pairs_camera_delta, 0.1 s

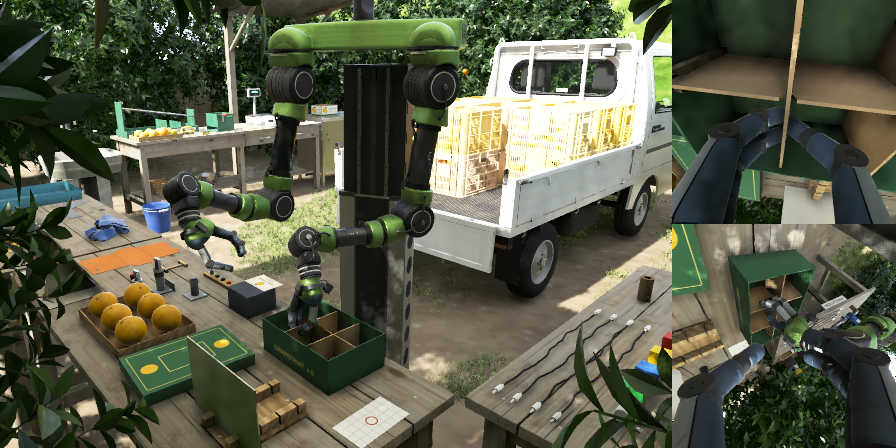R -272 93 1363, 78 61 17, 44 -71 55, 38, tips 0 -28 146, 12 27 147, -12 27 147. L -99 284 1381, -25 94 21, 63 33 -71, 0, tips 0 10 145, 12 -5 146, -12 -6 146. Base. Camera 1590, -1 -95 -30

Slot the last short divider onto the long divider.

R: position x=-47 y=+21 z=+26 rotation rx=+2.1 ry=+1.8 rz=+7.1 grip=+40 thumb thumb_x=+0 thumb_y=-20 thumb_z=+0 index index_x=+0 index_y=+21 index_z=+0 middle middle_x=+0 middle_y=+21 middle_z=+0 | L: position x=+0 y=+0 z=+0 rotation rx=+0.1 ry=+0.1 rz=-0.1 grip=+1 thumb thumb_x=+0 thumb_y=+2 thumb_z=+0 index index_x=+0 index_y=-2 index_z=+0 middle middle_x=+0 middle_y=-2 middle_z=+0 | base forward=+0 left=+0 turn_left=+0.0
